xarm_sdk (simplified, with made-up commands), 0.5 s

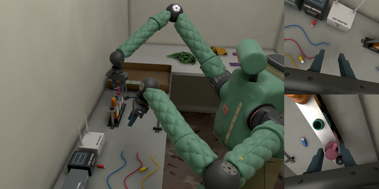R 690 -416 147, 0 0 -100, 80 -61 0, 42. L 706 12 205, 39 -16 -91, -23 -97 7, 37. Camera 916 1032 948, -22 -84 -50, -97 25 0
right.set_servo_cartesian([689.5, -415.9, 146.8, -179.9, 0.2, 52.7])
right.set_gripper_position(324)
left.set_servo_cartesian([705.7, 11.8, 204.6, 175.7, -24.5, -11.6])
left.set_gripper_position(284)

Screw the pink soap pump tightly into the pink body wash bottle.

right.set_servo_cartesian([689.2, -415.1, 181.3, -179.9, 0.2, 58.8])
left.set_servo_cartesian([705.7, 11.8, 204.4, 175.7, -24.5, -11.6])
